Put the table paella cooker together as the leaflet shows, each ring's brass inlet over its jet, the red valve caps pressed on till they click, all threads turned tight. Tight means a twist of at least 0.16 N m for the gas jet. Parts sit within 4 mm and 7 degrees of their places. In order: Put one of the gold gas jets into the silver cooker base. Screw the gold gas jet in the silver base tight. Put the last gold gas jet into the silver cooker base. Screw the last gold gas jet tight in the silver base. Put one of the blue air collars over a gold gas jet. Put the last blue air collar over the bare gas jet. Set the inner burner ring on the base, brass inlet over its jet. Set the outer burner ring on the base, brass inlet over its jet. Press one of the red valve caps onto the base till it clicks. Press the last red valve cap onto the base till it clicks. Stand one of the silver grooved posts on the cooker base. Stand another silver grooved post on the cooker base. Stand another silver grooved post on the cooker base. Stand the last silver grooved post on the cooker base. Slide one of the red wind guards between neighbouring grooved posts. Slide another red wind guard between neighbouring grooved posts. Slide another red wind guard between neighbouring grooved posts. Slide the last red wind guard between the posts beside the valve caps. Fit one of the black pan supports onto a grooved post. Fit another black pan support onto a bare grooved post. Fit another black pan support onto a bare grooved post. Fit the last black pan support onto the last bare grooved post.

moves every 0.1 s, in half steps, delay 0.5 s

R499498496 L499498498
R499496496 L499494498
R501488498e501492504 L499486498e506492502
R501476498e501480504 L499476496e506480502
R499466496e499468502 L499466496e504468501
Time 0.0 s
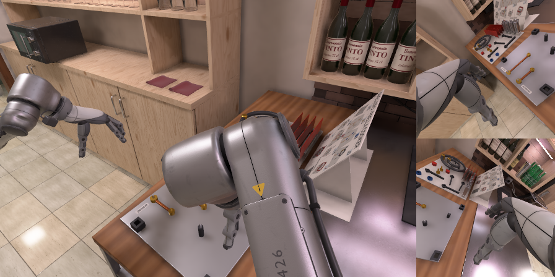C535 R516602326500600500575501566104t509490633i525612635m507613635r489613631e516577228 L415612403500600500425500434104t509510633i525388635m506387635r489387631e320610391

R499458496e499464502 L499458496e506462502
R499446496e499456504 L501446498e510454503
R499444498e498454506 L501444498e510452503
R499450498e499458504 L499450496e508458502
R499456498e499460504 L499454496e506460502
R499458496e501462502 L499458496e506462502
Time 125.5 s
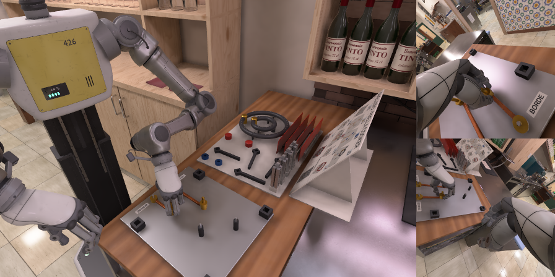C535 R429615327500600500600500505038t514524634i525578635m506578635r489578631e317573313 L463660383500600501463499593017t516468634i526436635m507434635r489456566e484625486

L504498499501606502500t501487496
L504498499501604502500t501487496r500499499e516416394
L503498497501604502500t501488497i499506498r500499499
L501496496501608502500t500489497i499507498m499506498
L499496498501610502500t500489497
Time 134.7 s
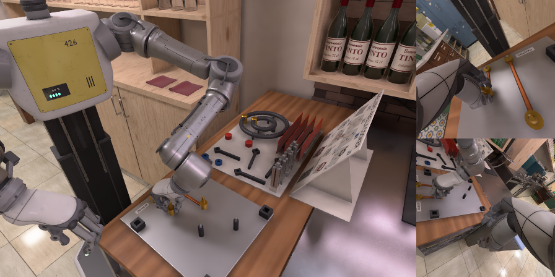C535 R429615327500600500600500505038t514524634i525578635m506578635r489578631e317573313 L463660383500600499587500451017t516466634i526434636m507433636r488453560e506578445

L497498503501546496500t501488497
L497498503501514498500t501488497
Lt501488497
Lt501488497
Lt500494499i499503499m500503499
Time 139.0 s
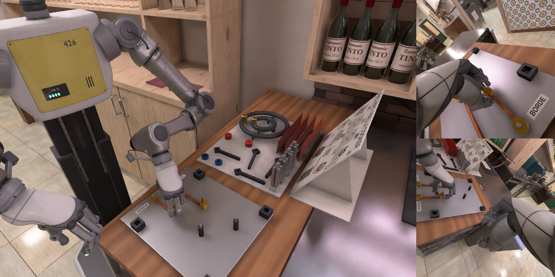C535 R429615327500600500600500505038t514524634i525578635m506578635r489578631e317573313 L463660383500600500450500587028t515472634i526427635m507427636r489457571e484626486

Lt500501500i500505500m500504500
Li500501500m500504500
Lt501492498i499503499m500502499r500500499
Lt502482495i499507497m500505497r500500497
Lt503475492i498511496m499508496
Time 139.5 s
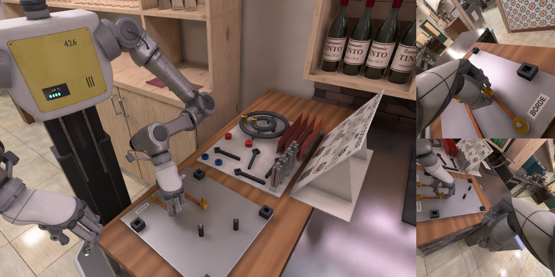C535 R429615327500600500600500505038t514524634i525578635m506578635r489578631e317573313 L463660383501600500450500587021t515468634i526432635m507432635r489457571e483626486

Lt502477492m499509496r500500497
L499498502500520500500t502478492i498511496r500500497e526478505
L500498500500562500500t502478492r500500497
L500498500500598500500t502478493i498512496r500500497
L499498502499614502500t502478493r500499497e605372503
L498500501501618502500t502478493r500499497
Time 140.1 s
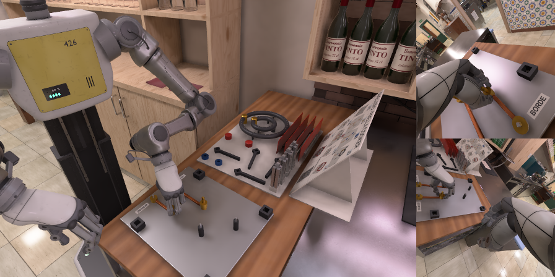C535 R429615327500600500600500505038t514524634i525578635m506578635r489578631e317573313 L463660383501600500450500587016t516466634i526434635m507434635r489457569e483626486

L498500501501616504500t502478492r500499497
L499500502501612504500t502478492r500499498
L501500502501606502500t502478492e544368398
L501500502502602501500t501478492r500498499
L499498502502606501500t501479493
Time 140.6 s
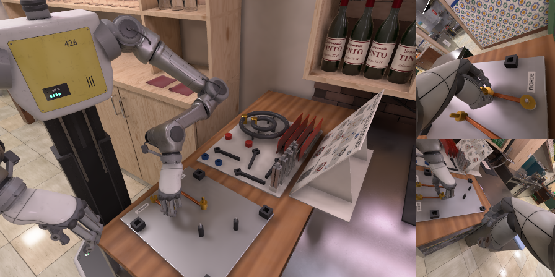C535 R429615327500600500600500505038t514524634i525578635m506578635r489578631e317573313 L463660383502600501506499600016t516466634i525434635m506435634r489457564e499609489

L499498502503614503500t501479493
L499498502503618503500t501479493
L498498501504610501500t501479493
L497498503502588501500t501479493
L499498504502564499500t500479493e472498438
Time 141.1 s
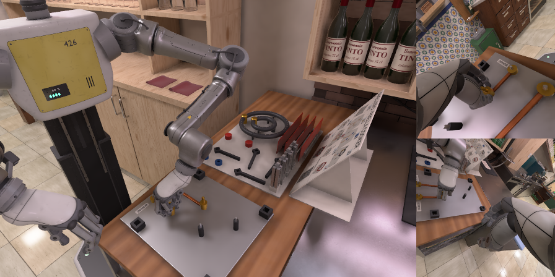C535 R429615327500600500600500505038t514524634i525578635m506578635r489578631e316573313 L463661383502600500586498552015t516465634i526433635m506435634r489455561e514576469

L499498504502552499500t500479493
L499498504502550499500t500479493i498513496
L499498504501550498500t500479493
L500498506501548498500t500479493m501506498
L500498506501548498500t500479492i498514495e479492463
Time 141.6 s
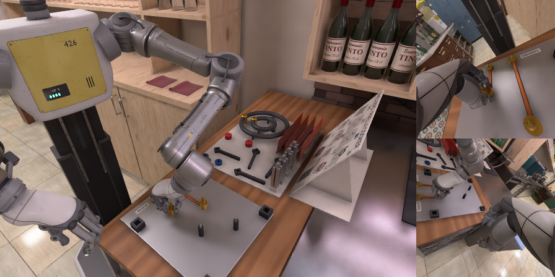C535 R429615327500600500600500505038t514524634i525578635m506578635r489578631e317573313 L463661383500600499593500463015t516466634i525433635m506436634r489453560e508576447

L500498506500548500500t500479493
L502498507501550498500t500479493
L504498507501548498500t500479493m500503498
L506498508501548498500t500479493i497515495
L507496506501544498500t499480493
